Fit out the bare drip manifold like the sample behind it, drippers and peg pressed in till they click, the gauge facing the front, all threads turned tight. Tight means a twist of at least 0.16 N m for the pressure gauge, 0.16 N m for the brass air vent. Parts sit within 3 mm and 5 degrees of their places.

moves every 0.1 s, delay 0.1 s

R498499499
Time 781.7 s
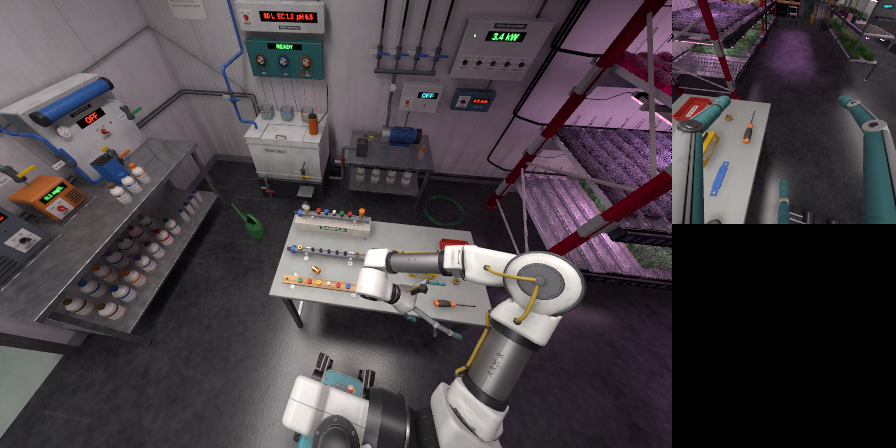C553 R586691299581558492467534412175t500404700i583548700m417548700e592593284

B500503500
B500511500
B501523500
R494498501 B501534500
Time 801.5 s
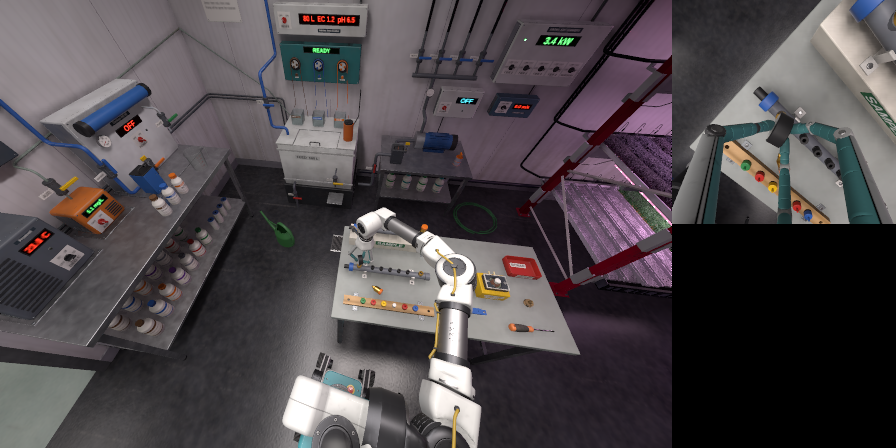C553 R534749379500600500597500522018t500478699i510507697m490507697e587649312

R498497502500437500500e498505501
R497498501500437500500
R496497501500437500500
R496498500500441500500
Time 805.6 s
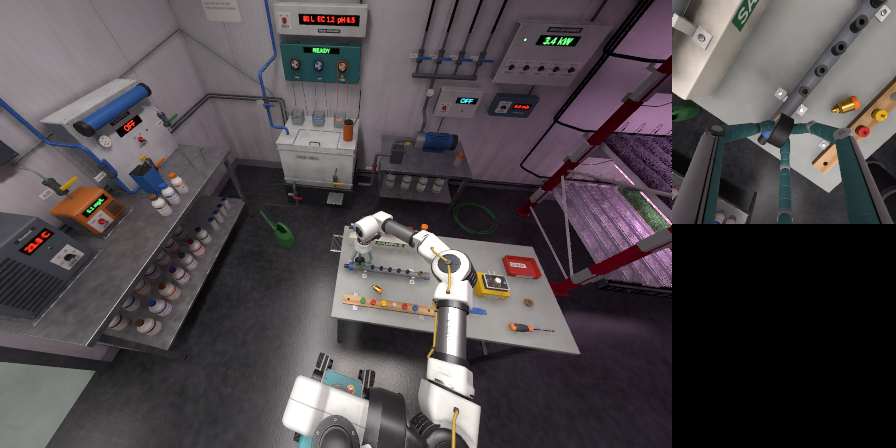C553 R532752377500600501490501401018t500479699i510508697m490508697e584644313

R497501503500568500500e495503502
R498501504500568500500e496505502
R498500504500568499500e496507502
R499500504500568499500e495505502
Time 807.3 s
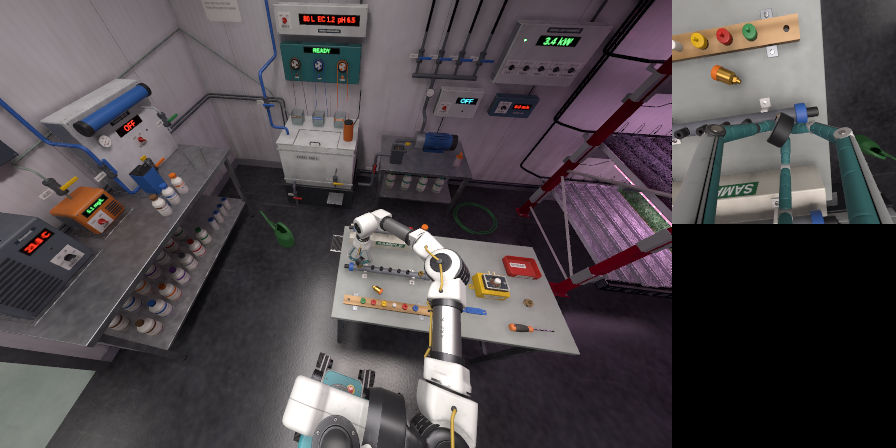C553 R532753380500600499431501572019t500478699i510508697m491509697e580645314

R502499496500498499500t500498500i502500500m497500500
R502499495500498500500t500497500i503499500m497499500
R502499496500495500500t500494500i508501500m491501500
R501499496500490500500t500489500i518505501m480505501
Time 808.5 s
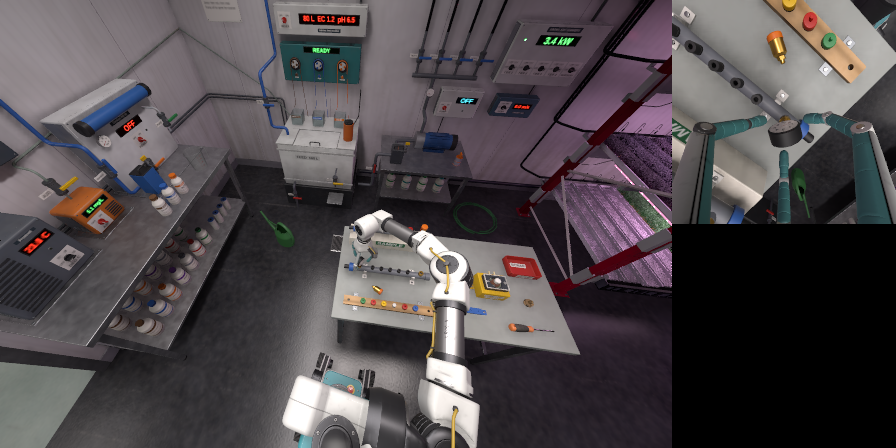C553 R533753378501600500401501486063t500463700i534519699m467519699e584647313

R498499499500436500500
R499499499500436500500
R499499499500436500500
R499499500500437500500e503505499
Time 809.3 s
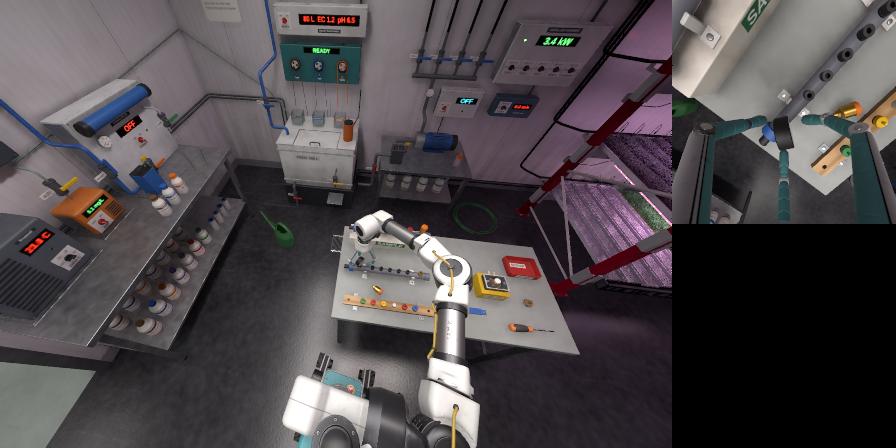C553 R533753379500600501505501400061t500463700i532518699m467519699e587652312

R499499500500436500500
R498499500500436500500
R499499499500436500500
R499498499500436500500
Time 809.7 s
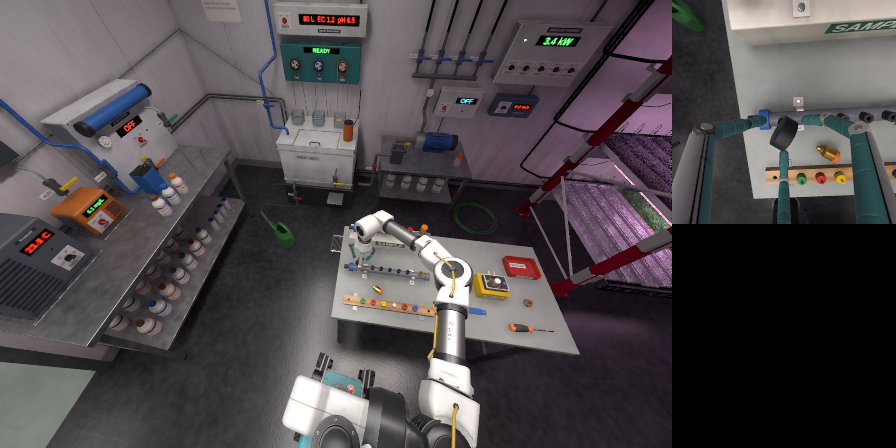C553 R532753379499600500581501442061t500463700i532518699m467519699e588655312

R499499499500436500500
R498499499500437500500
R499500499500437500500e498503501
R499499499500436500500
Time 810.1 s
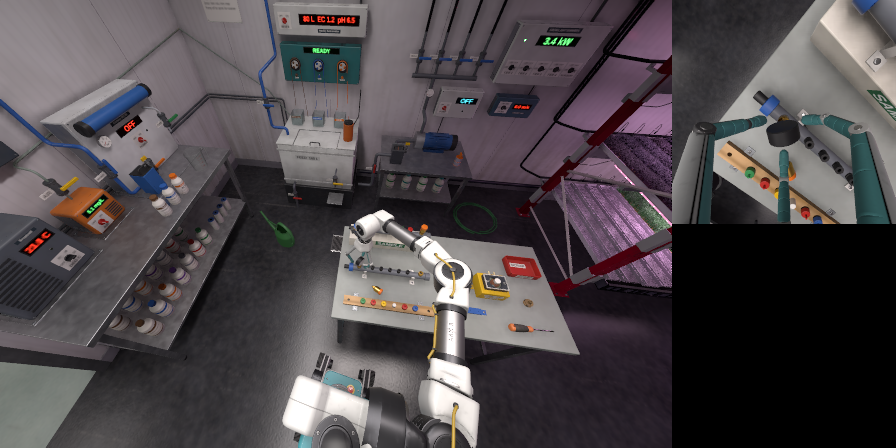C553 R532753379499600500599501517061t500463700i532518699m467519699e588657312

R499498500500436500500
R499498499500436500500
R498499500500436500500
R498499499500436500500
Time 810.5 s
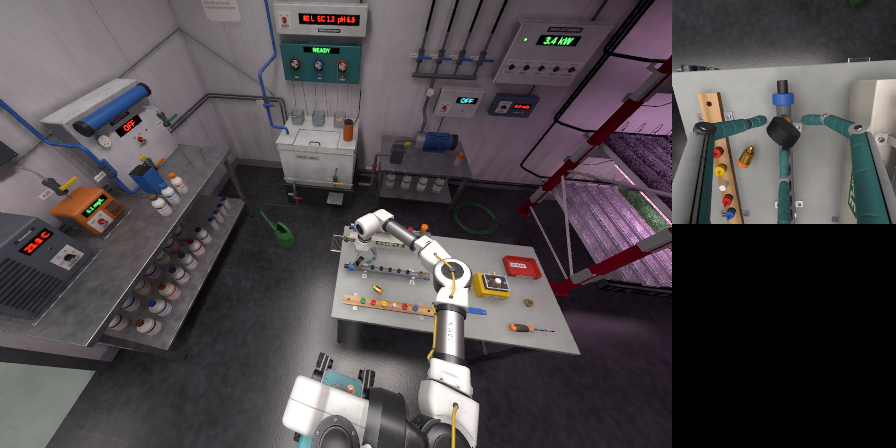C553 R533752379499600499557501582061t500463700i532518699m467519699e587657312

R499499499500436500500
R499499499500440500500
R499499499500458500500
hold
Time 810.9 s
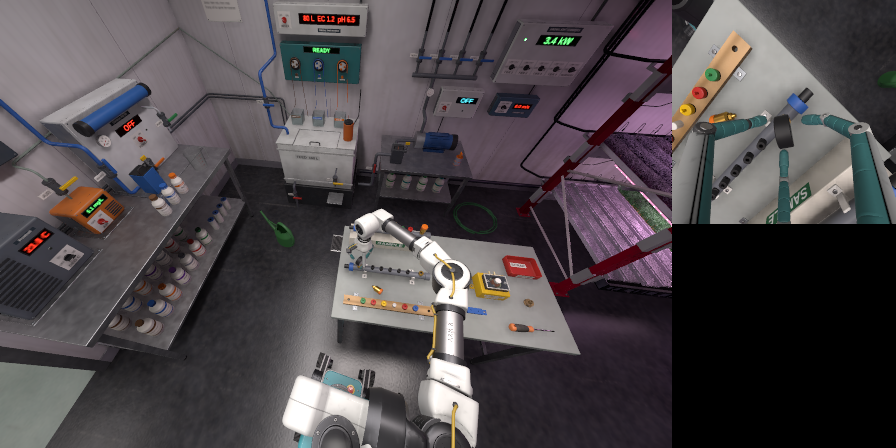C553 R533752379500600499483501599061t500463700i532518699m467519699e587658312

hold
hold
hold
Rt500506500i495498500m504497500
R499499500500502500500t500510500i490495500m509495500
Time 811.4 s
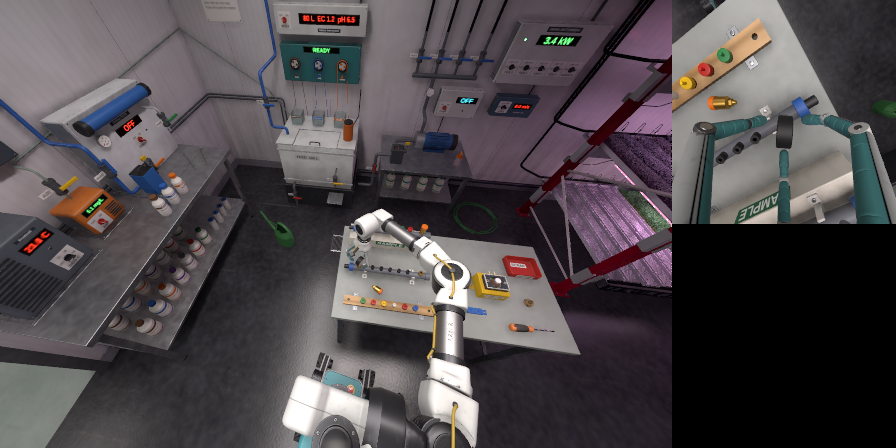C553 R533752379500600499465501594061t500463700i532518699m467519699e587659312

R499499500500507500500t500503499i496498499m504498499
R498499499500513500500t500508498i490494498m510494498
R498499499500523500500t500503500i498499500m502499500
R499499499500533500500i498499501m502499501
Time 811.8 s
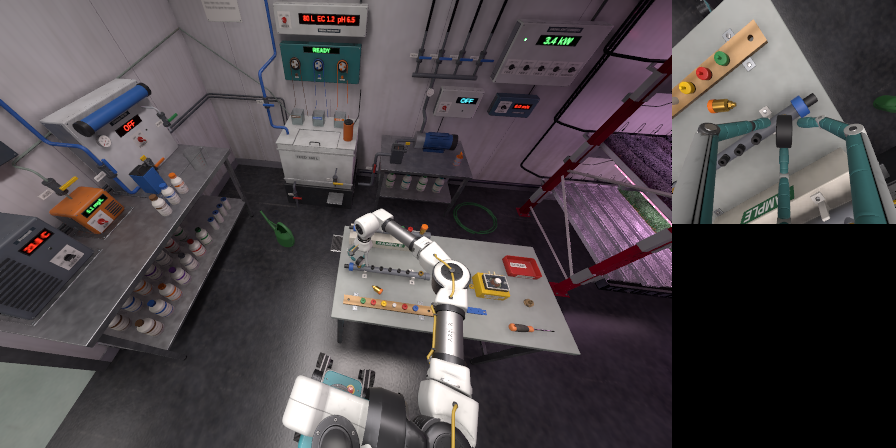C553 R533752379500600499473501596045t500471699i525515698m475515698e587659312

R499499499500547500500t500499500i499499500m503497500e500497500
R499499498500558500500t500505498i491495497m510493497
R498499498500565500500t500510497i485491495m516489495
R498498498500567500500
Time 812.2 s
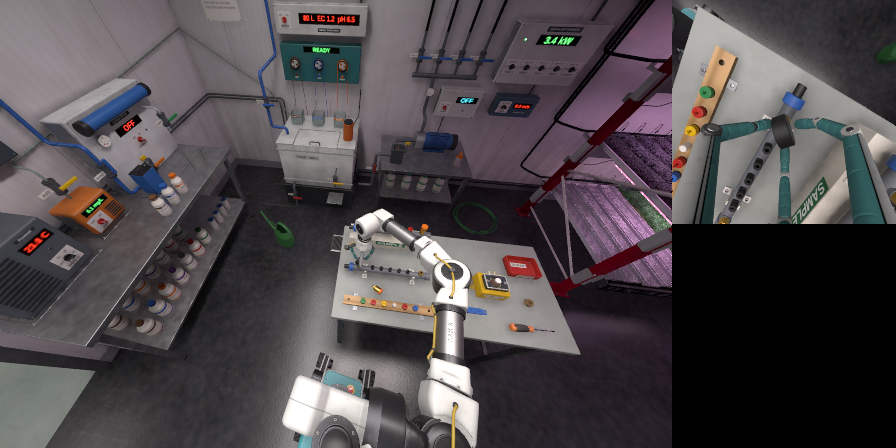C553 R533752379499600499524501597038t500475698i520512698m476515699e587657312

R497498499500568500500t500510498i491495498m518488495
R496498500500568500500t500506499i495497499m512492497
R496498500501568500500t500503500i498500500m509495498e499494501
R497498501501568500500t500500501i501501501m507496499
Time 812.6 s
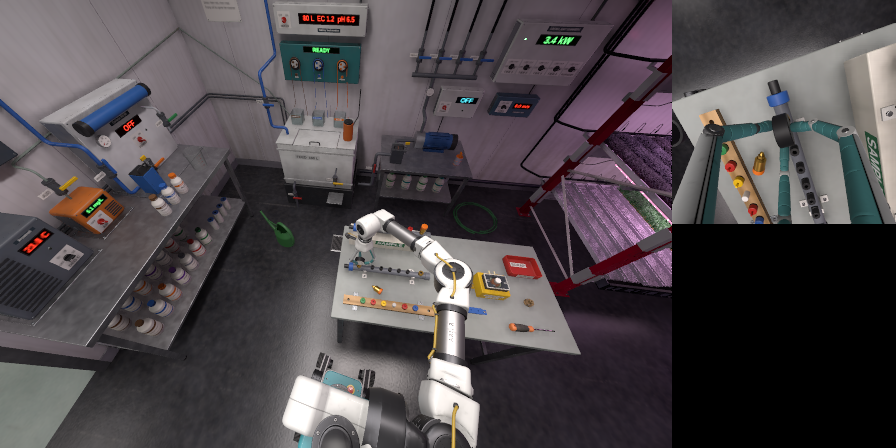C553 R533752378499600499588502547030t500479698i514508697m478514699e588657312

R497498501501568499500t500499501i503501502m506497499
R498498502500568500500t500499500i503502501m505498499
R498499502500568500500t500498500i504501501m504498499
R499499502500568500500i503501500m503497499
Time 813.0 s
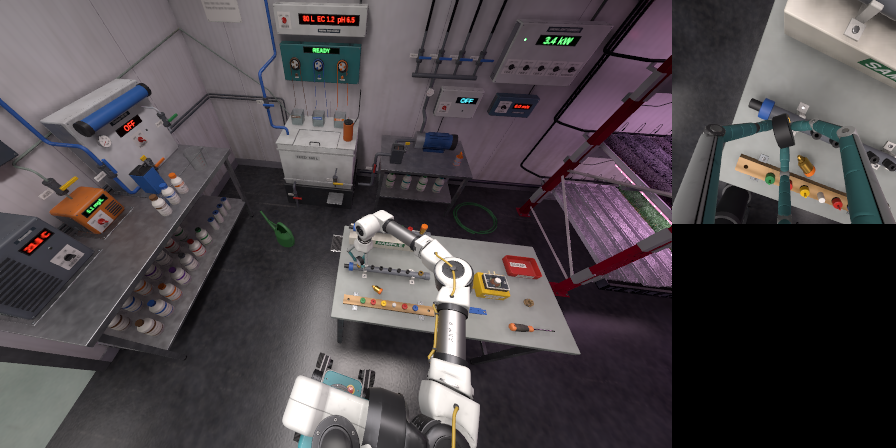C553 R532752378499600500594501466034t500477699i516510698m477515700e587654312

R499499501501568499500t500498501i503501501m503497499
R499499501501568499500e496493501
R500499501501568499500m503497499
R500498501500568500500i501501500
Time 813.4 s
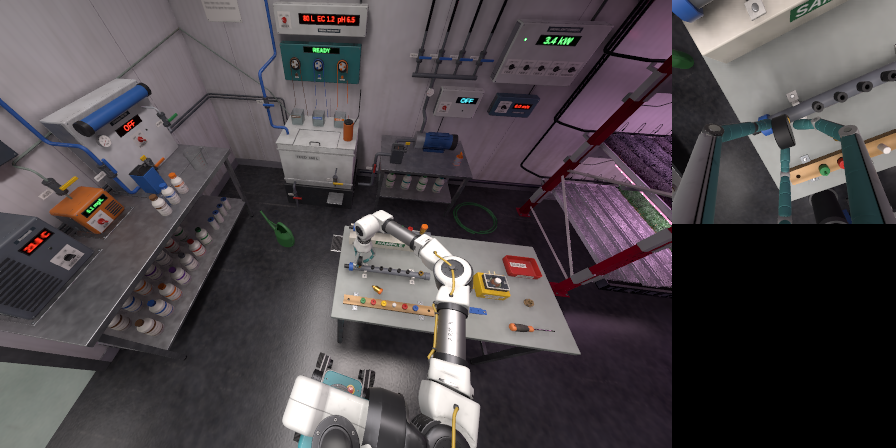C553 R532752378500600501537501407039t500474700i520511699m476516700e587652313

R500499501500568500500
R500499501500568500500
R500499500500568499500m503496499e494492501
R500499500500568499500
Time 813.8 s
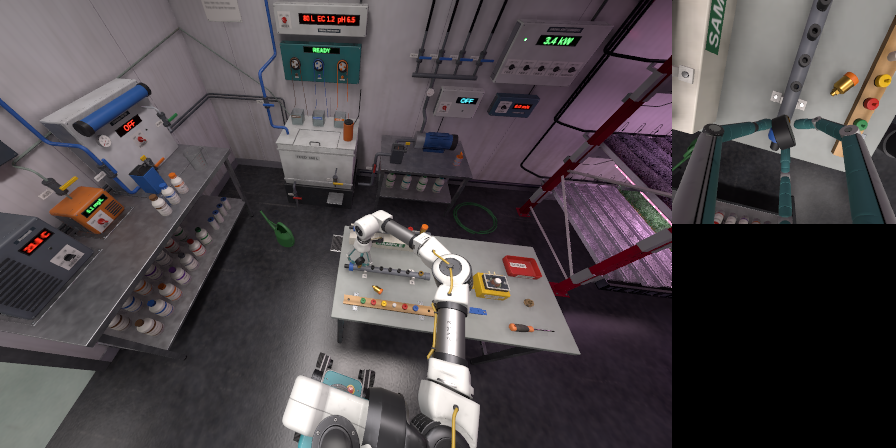C553 R532753379500600501456501410040t500474700i521512699m475517700e586650313

R500498500500568499500
R500499500500568500500
R500499500500568500500
R500499499500568500500
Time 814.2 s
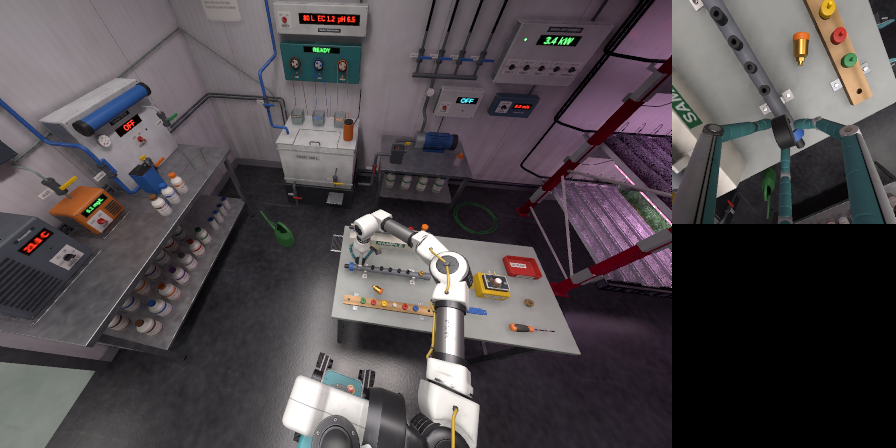C553 R533752378501600500404501473041t500474700i521512699m475517700e584647313

R500499499500568499500
R500499499500564499500
R500499499500545500500
R499498499500523500500
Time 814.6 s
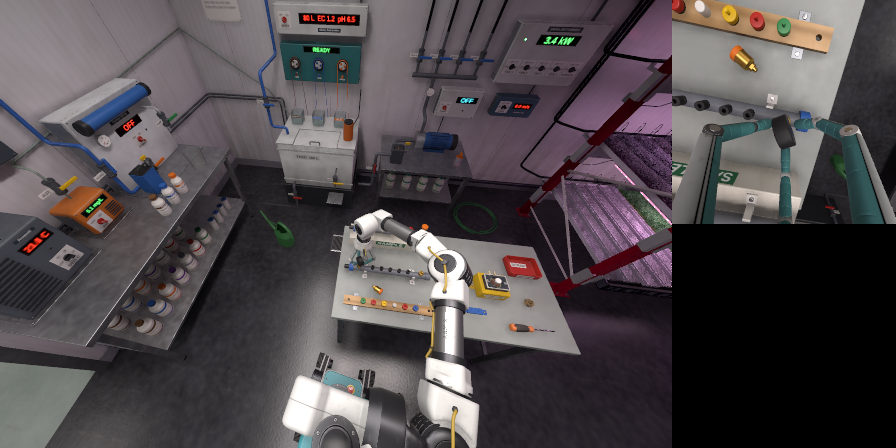C553 R533753379501600499415501553040t500474700i521512699m476517700e582645313

Ri502501500m502496500
Rm502495500
R499499498m502494500
Rt500497500i503502500m500495499
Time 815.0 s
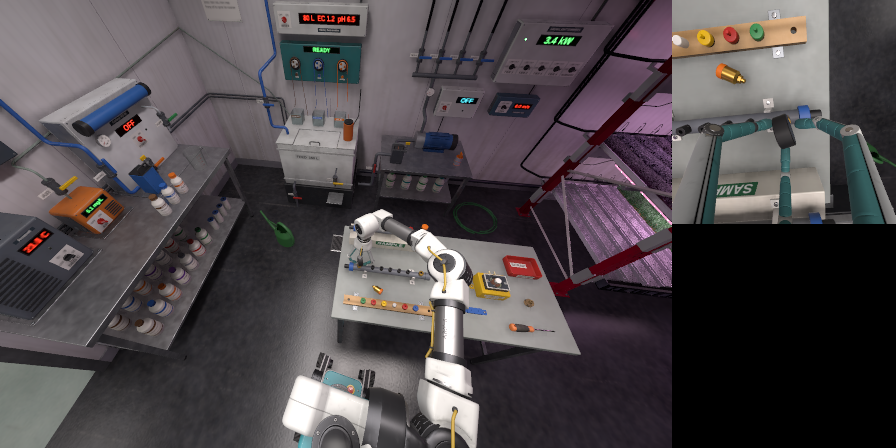C553 R533752379501600499428501569041t500474700i522513699m476517700e582645313

Rt500491500i507504500m495498499
R499499499500498500500t500489500i509505500m492501499
R499499499500494500500m492502499
R499499500500488500500
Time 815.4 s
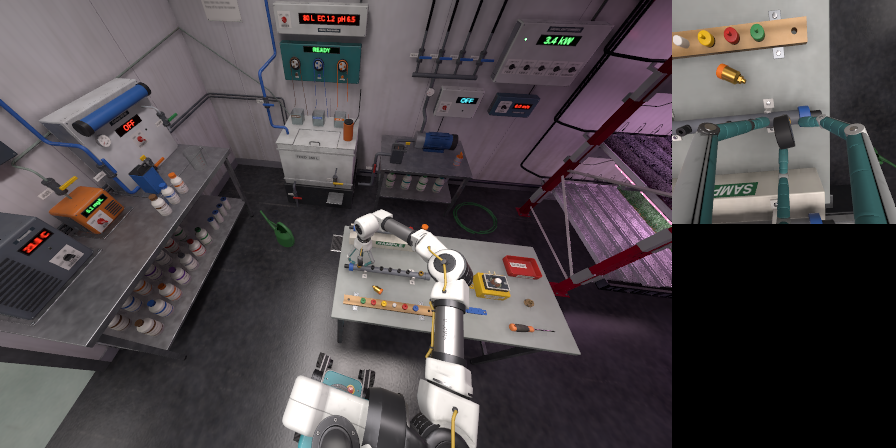C553 R533752378501600499428501569050t500468700i527516699m472515700e582645313

R499499499500479500500m500502500
R498499499500468500500
R498498499500455500500
R498499499501445500500m501501500
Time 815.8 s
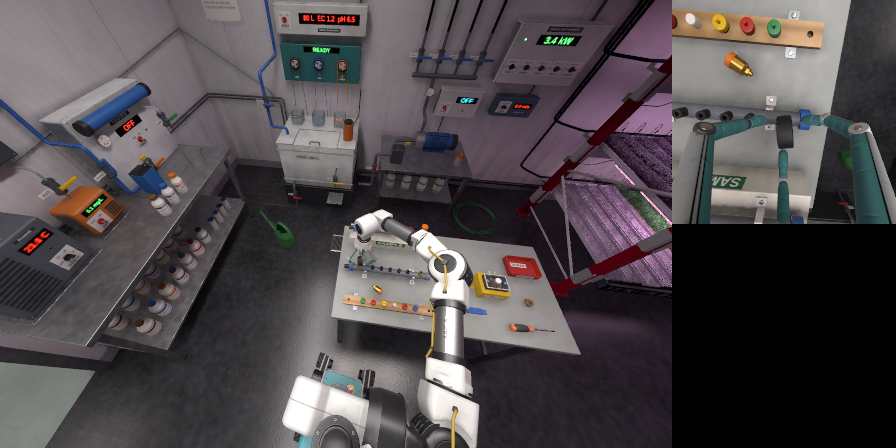C553 R533752379501600499413501550061t500463700i532518699m467518699e582646313

R499499499501439500500
R499499499500437500500e502505500
R499499499500437500500
R498499500500437500500
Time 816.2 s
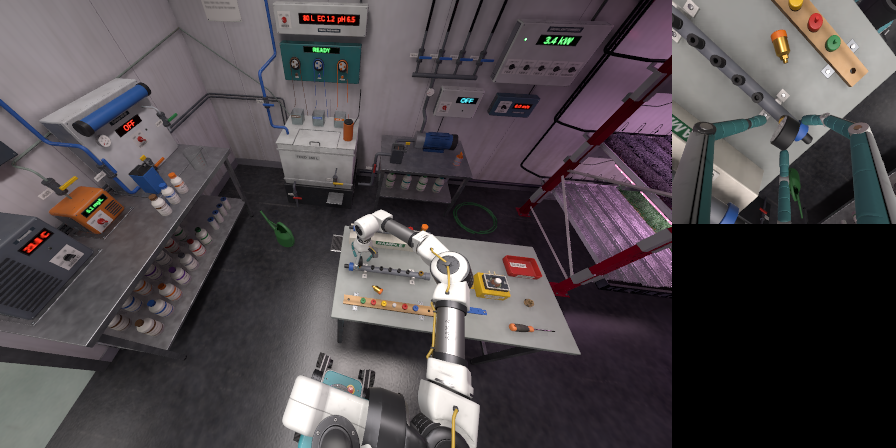C553 R533753379501600500402501480061t500463700i532518699m468519699e584648313

R498499499500437500500
R499499499500437499500
R499499499500437500500
R499499499501436500500
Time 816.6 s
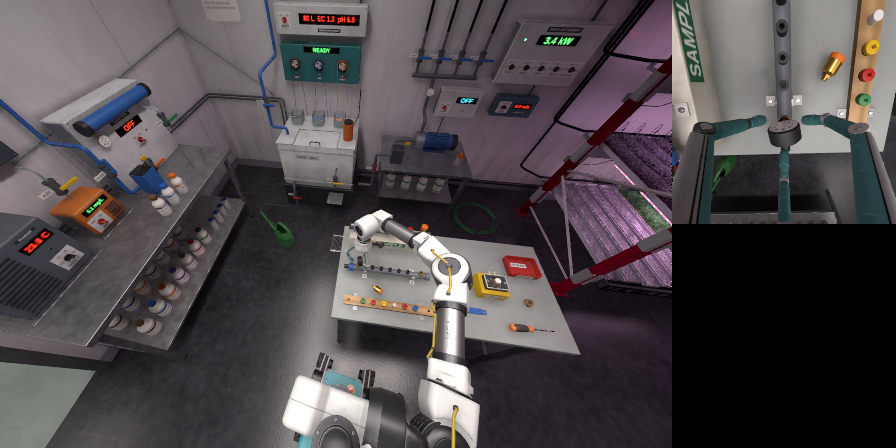C553 R532753379500600500436501423061t500463700i532518699m468519699e585650313

R499499499500436500500
R499499499500437500500
R499499499500437500500
R499499500500437500500
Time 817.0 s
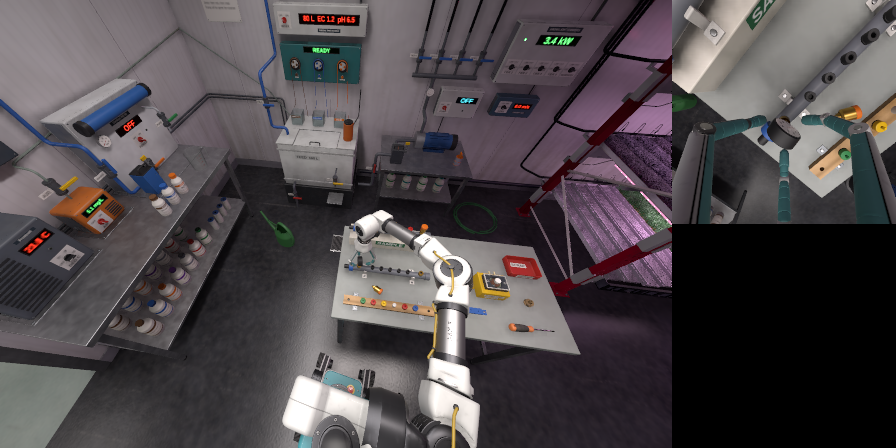C553 R532753379500600501510501401061t500463700i532518699m468519699e587653312

R499499499500436500500e501504501
R499499499500437500500
R499498499500437500500
R499498499500437500500
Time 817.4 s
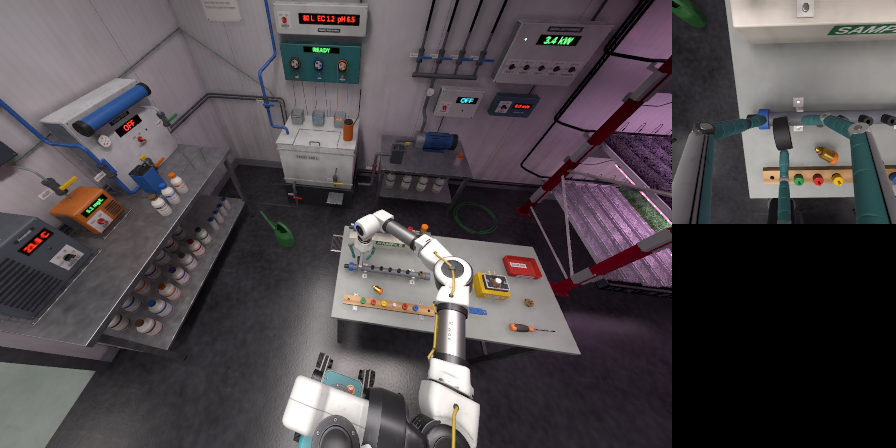C553 R533752379499600500577501437061t500463700i532518699m468519699e587654312

R499499499500436500500
R499500500500436500500
R498499500500437500500
R498499499500437500500
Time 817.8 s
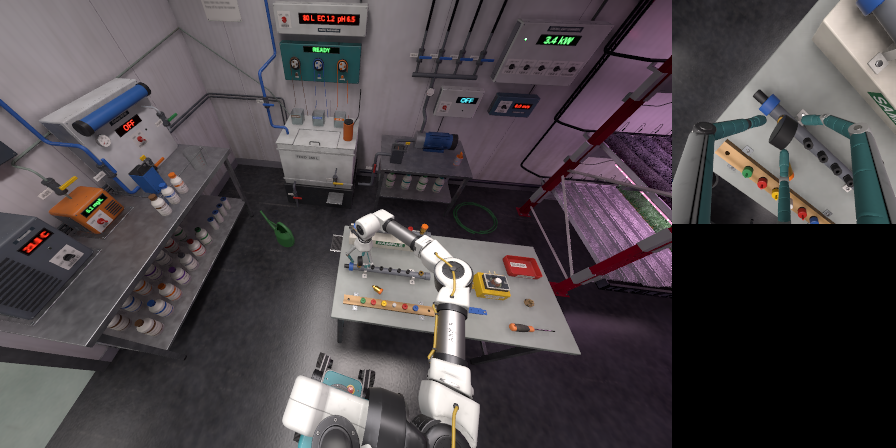C553 R533752379499600500598501520061t500463700i532518699m468519699e588656312

R499499499500437500500
R499499499500436500500e499503500
R499499499500436500500
R498499499500436500500
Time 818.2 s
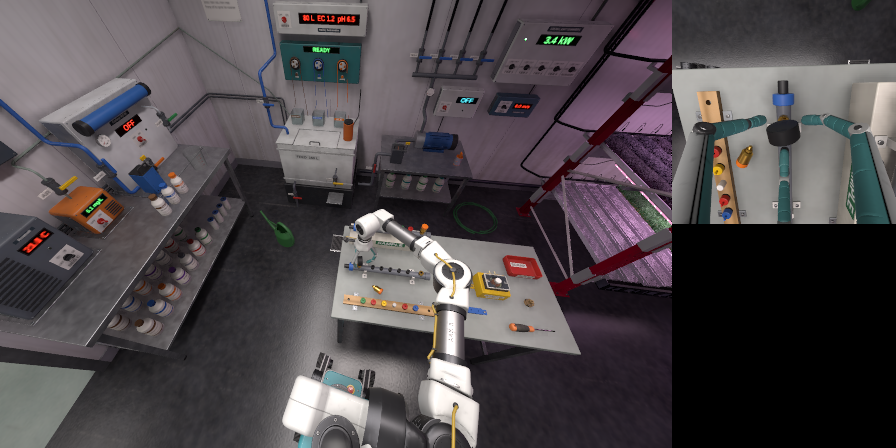C553 R533752379499600499556501583061t500463700i532518699m468519699e588657312

R498499499500437500500
R499499500500441500500
R499499500500459500500
R499499499500479500500
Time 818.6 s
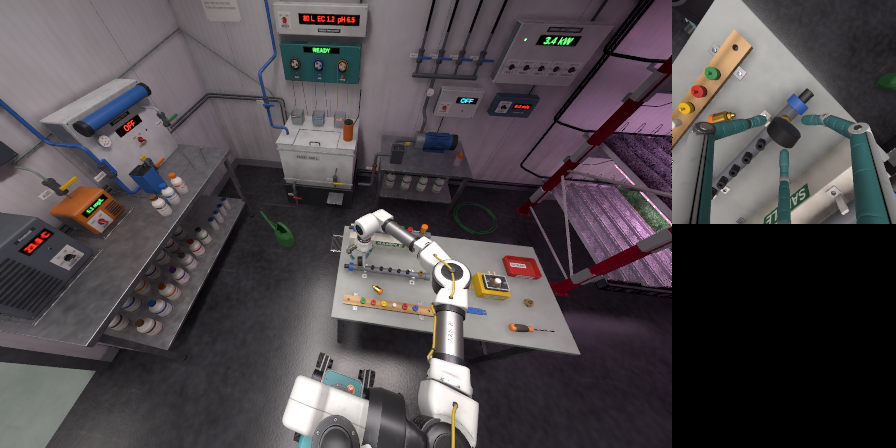C553 R532753379500600499481501598061t500463700i532518699m468519699e587659312

hold
hold
hold
Rt500503500i498499500m502498500
R499499500500502500500t500509500i493496500m507496500
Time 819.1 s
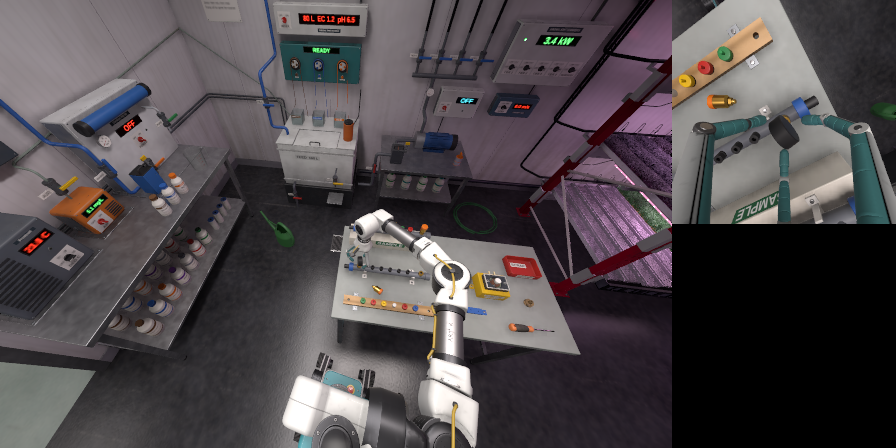C553 R532753379500600499463501593061t500463700i532518699m468519699e588659312

R499499500500507500500t500502500i498499500m502499500
R499499499500514500500t500507498i492495498m508495498
R498499499500523499500t500511497i487493497m512493497
R499499499500533499500t500516496i482490495m517490495
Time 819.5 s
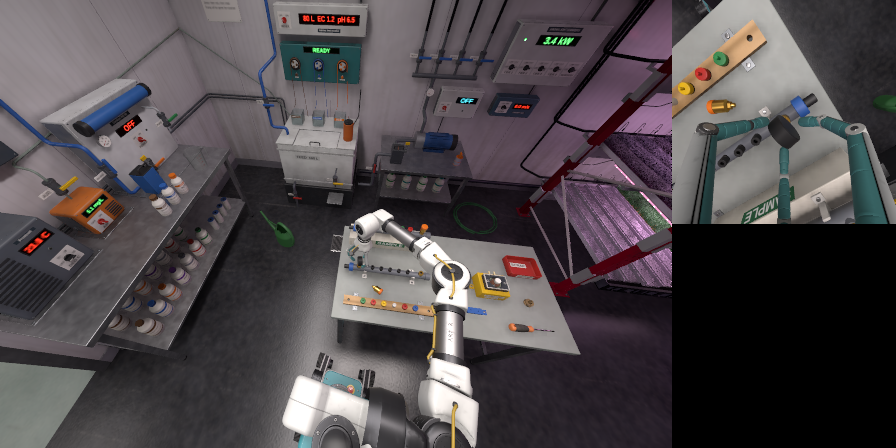C553 R533753379500600499474501597047t500469699i525515698m475515698e588659312

R498499500500545500500t500513497m512493497e498496501
R498499501500555500500t500515497i490494498m510494498
R498498501501561500500t500515497i490494498m508496499
R499498501501563500500
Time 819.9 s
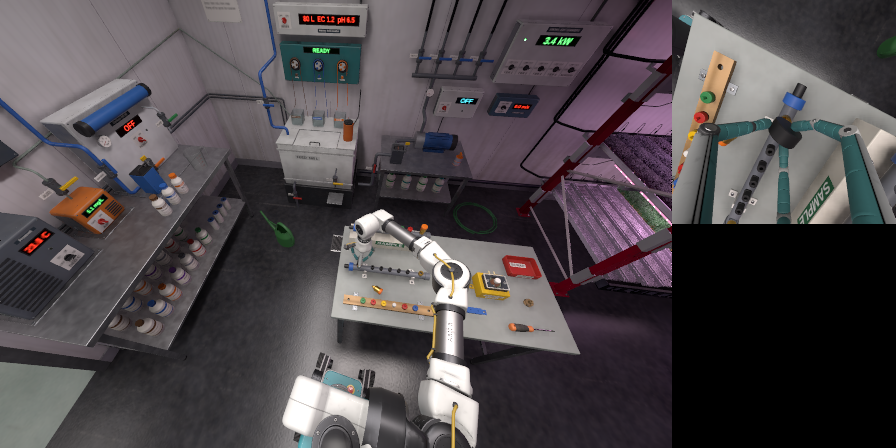C553 R532753378500600498529502596029t500472698i516509697m485508696e587658313

R499499502501564500500t500514497i492495497m507497498
R500499502500564500500t500511498i495496498m504499499
R500499502500564500500t500508499i499498500m501501500
R501499502500564499500t500506499i502499500m499502500
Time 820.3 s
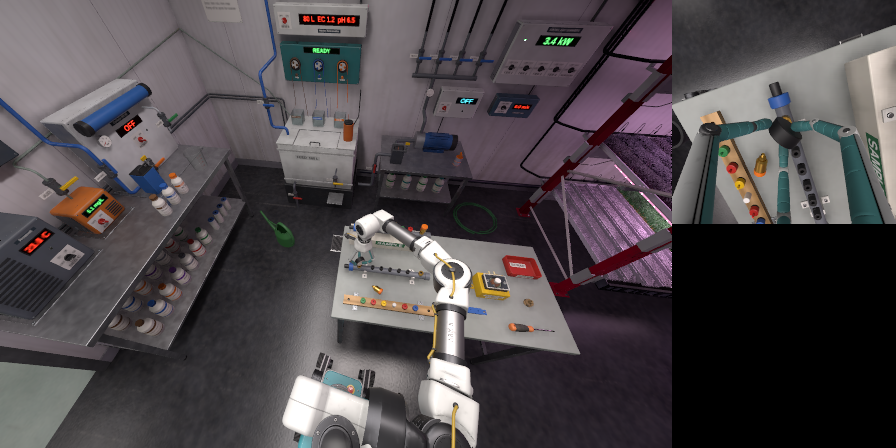C553 R532753379499600499583502556029t500473699i516510697m485508697e588657313

R501499501501564499500t500504500i503500501m498503501
R501499501501564499500t500503500i504502501m497503501
R502500500500564500500t500502500i503503501e500493500
R501500499500564500500i503503501m497501501
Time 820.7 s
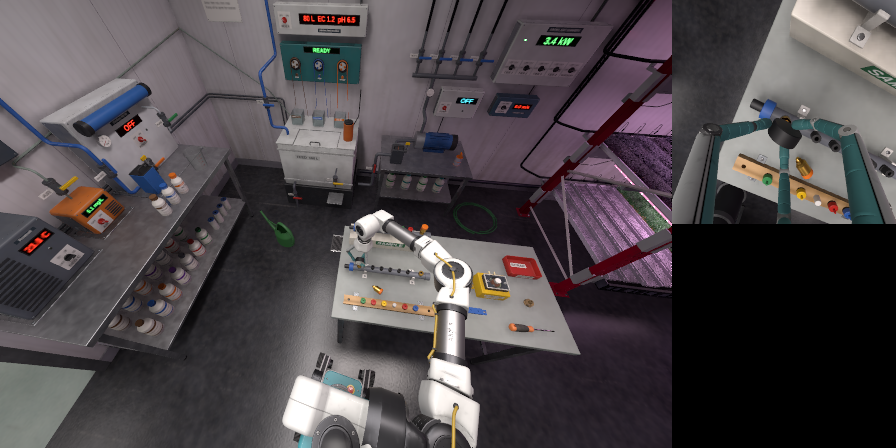C553 R532753379499600500596501471035t500472699i519510698m482511698e588656312

R501499499500564500500t500502500i503503501m496502501
R500499499500564499500t500503500
R500499499500564499500m498501501
R500499499500564499500t500504499
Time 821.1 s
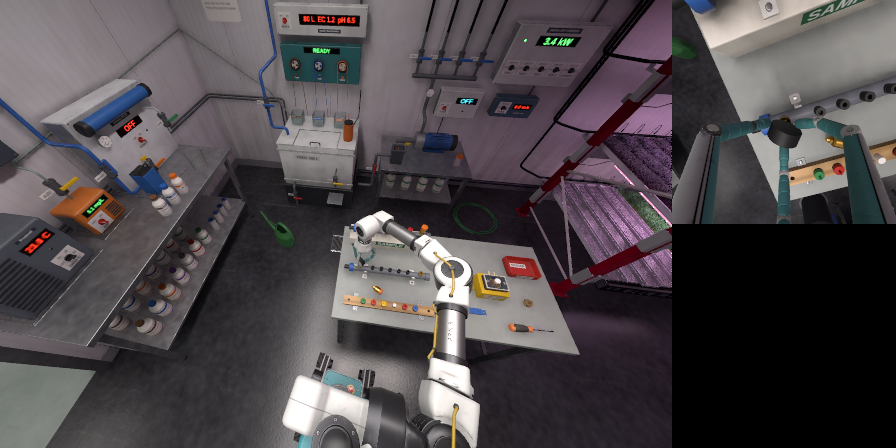C553 R533754379499600501547501412041t500471700i522513699m478513699e588654312

R499499498500563500500t500505499
R499499498500563500500
R499499498500563500500
R499499498500563500500t500505499e494495502
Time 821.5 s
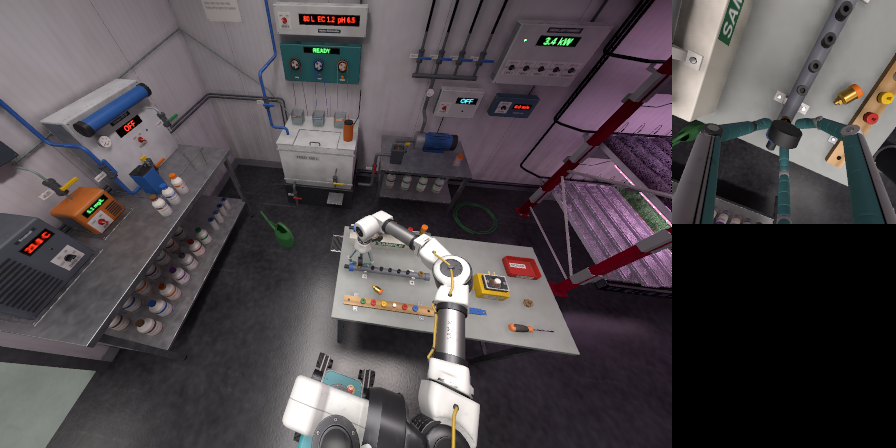C553 R533754379500600501480501402041t500472700i522513699m477513700e587652312

R498499498500563500500t500505499
R498499498500564500500
R498498499500564500500
R497498499500564500500t500505499
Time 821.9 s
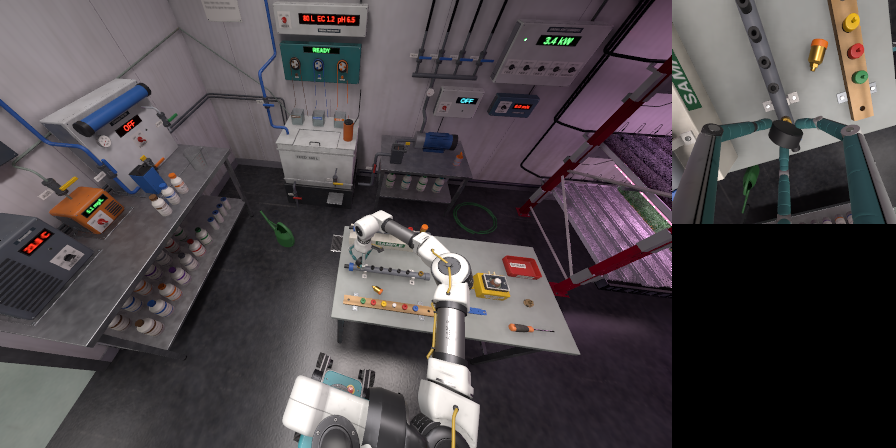C553 R533753379501600501412501453040t500473700i522513699m477513700e585649312

R497499499500563500500
R497499498500563500500e493495502
R496498498500563500500
R496498499500560500500
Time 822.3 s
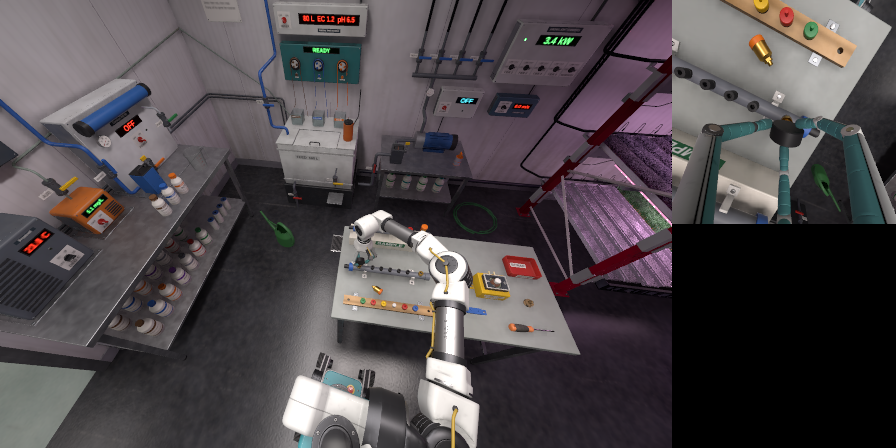C553 R533753379501600500402501520040t500474700i523513699m477513700e583647313

R496498499500541501500
R496498500500521501500
hold
hold
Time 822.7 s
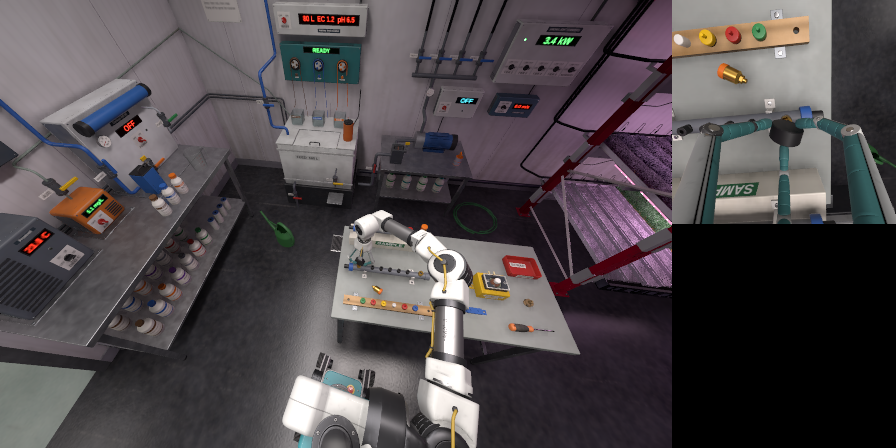C553 R533753379501600499428501569040t500473700i523513699m477513700e582646313

hold
R496499500500499500500t500502499i502501500m498501500
R496499500500497500500t500496499i508505500m493504500
R496498500500493500500t500491499i511506500m490506500
R497498499500488500500t500490499i508505500
